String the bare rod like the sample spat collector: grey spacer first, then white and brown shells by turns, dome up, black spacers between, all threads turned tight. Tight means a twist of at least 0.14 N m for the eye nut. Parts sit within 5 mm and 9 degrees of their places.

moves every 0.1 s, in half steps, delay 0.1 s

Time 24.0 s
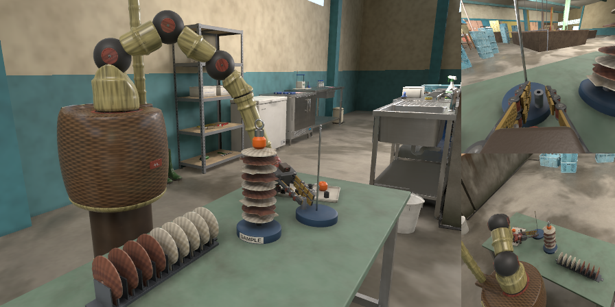C514 R562607519537529412408499461034e488493572

R498496499509500504500
R498496501519500507500
R496496501524500510500
R496496499526500511500
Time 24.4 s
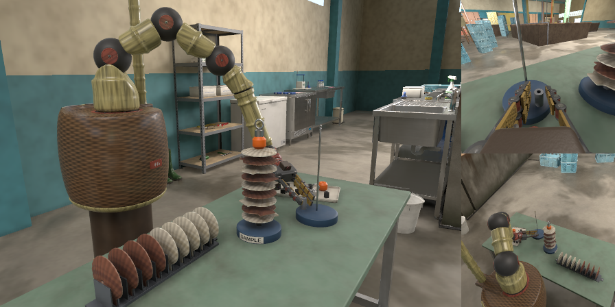C514 R562607519536538415408499461034e488489571

R494498500526500511500
R496496499528500511500
R498496501528500511500
R498496499528502511500
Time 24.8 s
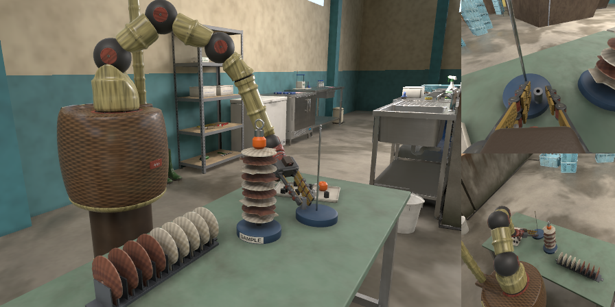C514 R561607519533555424408499460034e488478567

R496496501526502511500
R496496501521500508500
R498494501514500504500
R498496501507500502500
